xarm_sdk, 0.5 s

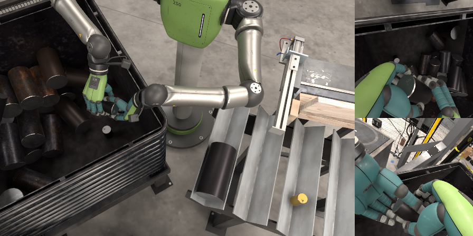R 589 -124 608, -1 15 -99, 100 1 -1, 43, tips 16 19 124, 20 77 125, 4 77 125, -13 77 121, -28 88 110. L 590 -120 619, -1 -98 -18, -26 -17 95, 51, tips 14 -20 124, 21 -86 126, 3 -86 126, -13 -75 121, -27 -90 109. Camera 936 250 1492, -41 -12 -90, -38 92 5
right.set_servo_cartesian([589.3, -124.5, 608.0, -179.4, -8.8, 90.5])
right.set_gripper_position(378)
right.move_thumb(16.0, 19.0, 124.2)
right.move_index(20.4, 76.7, 125.2)
right.move_middle(4.0, 76.7, 125.4)
right.move_ring(-13.0, 77.2, 121.5)
right.move_little(-27.6, 87.9, 109.6)
left.set_servo_cartesian([590.0, -119.7, 618.5, 100.5, -14.7, -3.1])
left.set_gripper_position(453)
left.move_thumb(14.3, -19.8, 123.7)
left.move_index(21.1, -86.2, 125.7)
left.move_middle(3.5, -85.7, 126.3)
left.move_ring(-12.7, -74.8, 121.4)
left.move_little(-27.4, -89.6, 108.9)

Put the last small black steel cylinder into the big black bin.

right.set_servo_cartesian([588.6, -127.0, 611.5, -179.5, -8.8, 90.5])
right.set_gripper_position(245)
right.move_thumb(17.7, 48.7, 115.2)
right.move_index(20.1, 57.8, 121.3)
right.move_middle(4.6, 66.1, 122.5)
right.move_ring(-12.7, 72.7, 120.8)
right.move_little(-27.7, 89.1, 109.6)
left.set_servo_cartesian([590.0, -116.0, 618.5, 100.6, -14.8, -3.1])
left.set_gripper_position(647)
left.move_thumb(15.2, -2.9, 124.8)
left.move_index(21.2, -95.3, 125.5)
left.move_middle(4.1, -95.1, 125.4)
left.move_ring(-12.1, -91.8, 121.4)
left.move_little(-27.5, -99.8, 104.6)
